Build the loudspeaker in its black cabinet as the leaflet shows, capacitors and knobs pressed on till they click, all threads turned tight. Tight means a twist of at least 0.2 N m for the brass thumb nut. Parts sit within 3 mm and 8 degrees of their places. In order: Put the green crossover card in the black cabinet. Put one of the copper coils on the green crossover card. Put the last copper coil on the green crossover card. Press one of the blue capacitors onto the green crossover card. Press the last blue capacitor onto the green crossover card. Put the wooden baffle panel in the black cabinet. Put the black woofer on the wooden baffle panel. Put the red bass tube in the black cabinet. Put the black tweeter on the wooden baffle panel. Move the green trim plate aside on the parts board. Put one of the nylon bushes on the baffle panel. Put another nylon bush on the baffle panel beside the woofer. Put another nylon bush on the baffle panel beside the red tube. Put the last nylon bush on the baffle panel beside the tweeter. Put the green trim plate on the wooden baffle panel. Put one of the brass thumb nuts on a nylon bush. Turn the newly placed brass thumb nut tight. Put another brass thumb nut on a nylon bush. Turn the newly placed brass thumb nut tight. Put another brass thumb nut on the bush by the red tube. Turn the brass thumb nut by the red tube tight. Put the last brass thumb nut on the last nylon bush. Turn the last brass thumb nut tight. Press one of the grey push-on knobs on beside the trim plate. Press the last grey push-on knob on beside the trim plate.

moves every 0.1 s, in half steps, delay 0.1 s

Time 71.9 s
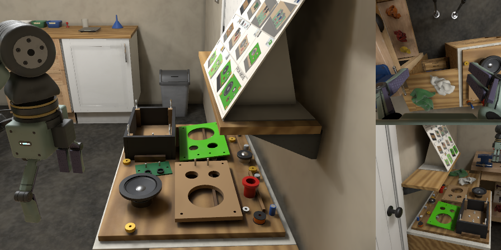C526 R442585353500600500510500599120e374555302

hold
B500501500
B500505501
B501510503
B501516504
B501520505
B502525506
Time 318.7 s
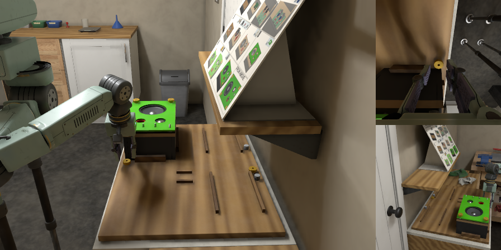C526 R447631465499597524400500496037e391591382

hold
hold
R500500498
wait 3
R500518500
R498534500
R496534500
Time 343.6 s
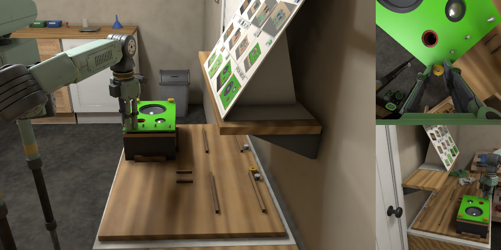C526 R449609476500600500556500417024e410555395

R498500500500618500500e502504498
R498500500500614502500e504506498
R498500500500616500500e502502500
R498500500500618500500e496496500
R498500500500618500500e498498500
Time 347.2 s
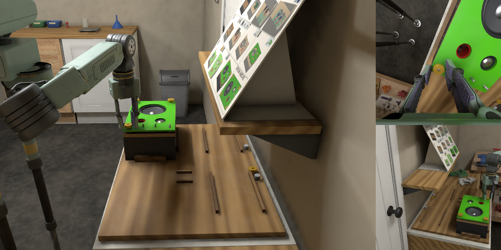C526 R448609476500600500585500553032e416565393

R500500500500384500500e500498502
R500500500500392500468e504506500
R500500500500436500500
R500502500500488500500
R500502500500548500500
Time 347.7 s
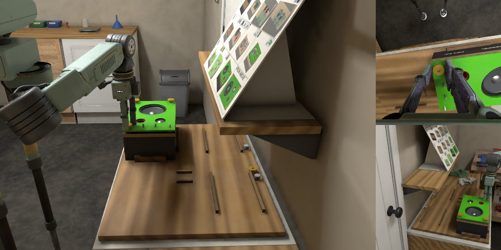C526 R448609476500600500509500600027e417567393

R500502500500594500500e466442505
R500500498500614500500
R500500498500618502500e472454507
R500500498500616502500e494490502
R498500498498618500500e500496502
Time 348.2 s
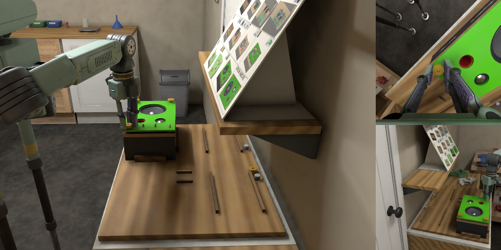C526 R448609476500600500574500567024e411556394

R498500498498616500500e498492502
R498500498500616502500e498498500
R498500498500616502500e504506500
R498500498500618502500e502502502
R498500500500618502500e498494502
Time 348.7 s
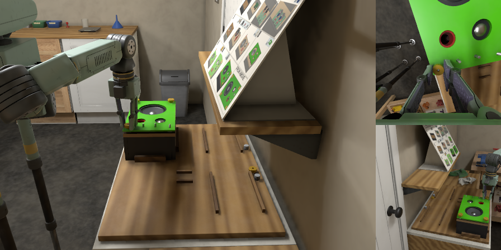C526 R449609476500600500595500468024e411556394

R498500500500618500500e500498500
R498500500500616502500e506508498
R498500500500618502500e502502500
R498500500500614500500e496494502
R498500500500616500500e498498500
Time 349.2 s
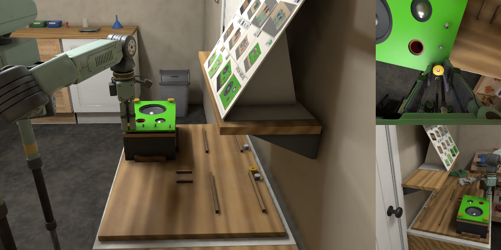C526 R449609476500600500518500402024e411555395

R498500500500618500500e504508498
R498500500500618500500e500502498
R498500500500614500500e496494500
R498500500500618500500e498498500
R498500500500618500500e488482502
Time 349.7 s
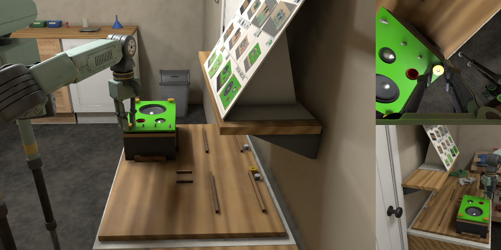C526 R449609476500600500423500436024e410555395

R498500500500608500500
R500500500500568500500
R500500500500528500500
hold
hold
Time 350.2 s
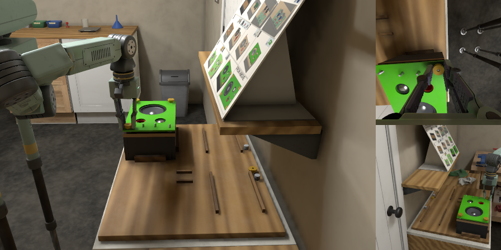C526 R448609476500600500400500505024e406548396

R500500500500496500510
R500500500500484500508
R500500500500444500500
R500500500500404500500e537564485
R500500502500384500500
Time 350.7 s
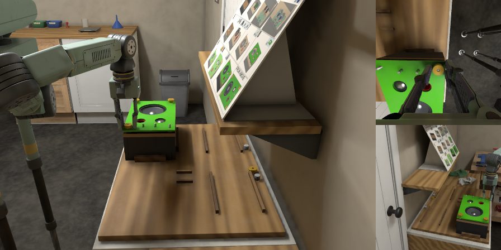C526 R448609476500600500401500487032e408551396

R500500502500378500500
R500500500500378500500e530548497
R500500500500380500500e508514500
R500502500500380500500e502504500
R498502500500378500500e500502500
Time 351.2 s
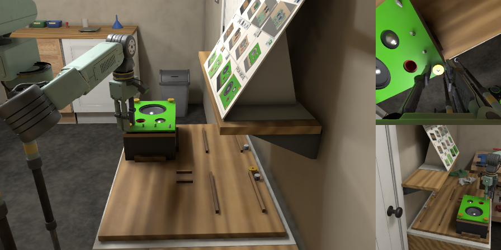C526 R448609476500600500465500406032e416565393

R500500500500378500500e500498500
R500500500500378500500e496492500
R500500500500380500500e502504500
R500500500500380500500e502504500
R500498500500380500500e500500500
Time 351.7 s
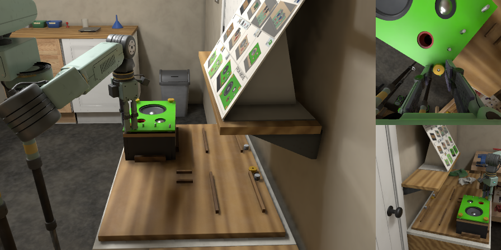C526 R448610476500600500569500427032e416565394

R500500500500380500500e496492500
R500500500500378500500e502502500
R500500498500380500500e502504500
R500500500500380500500e500500500
R500500500500378500500e494492498
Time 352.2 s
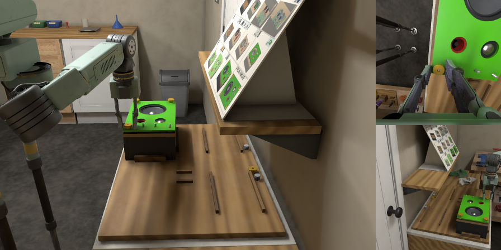C526 R448609476500600500596500527032e417566394

R500500500500380500500e500500500
R500500498500378500500e502506500
R500500500500376500500e500500500
R500500500500390500468e498496500
R500500500500434500500e496494500
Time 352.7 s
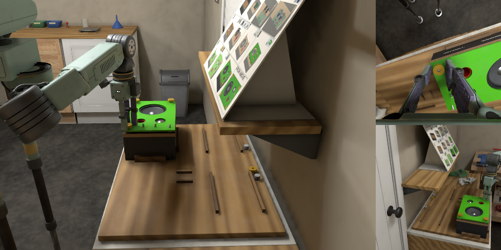C526 R448609476500600500517500598032e416566393

R500502500500488500500
R500500500500548500500
R500500500500590500500
R500500500500612500500e472452505
R500500500500614500500e478464505
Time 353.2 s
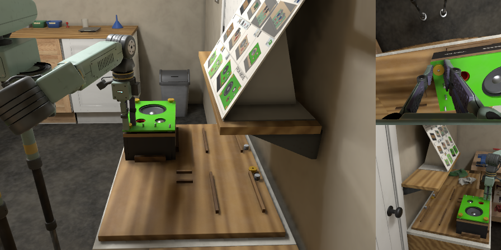C526 R448609476500600500522500598024e413560394

R500500500500614500500e490484502
R500500500500614500500e498498500
R500500498500614500500e498498500
R500500498500614500500e496496500
R500500498500616500500e500502500
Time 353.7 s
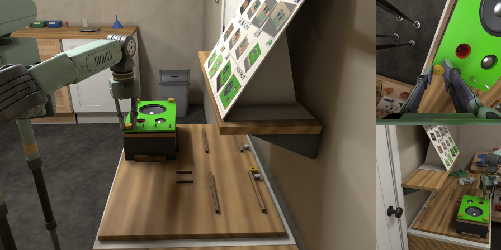C526 R448609477500600500595500531024e410555395

R498500498500616502500e502504500
R498500498500616502500e500498502
R498500498498614502500e498494500
R498500498498614502500e502502498
R498500498500614502500e502504500
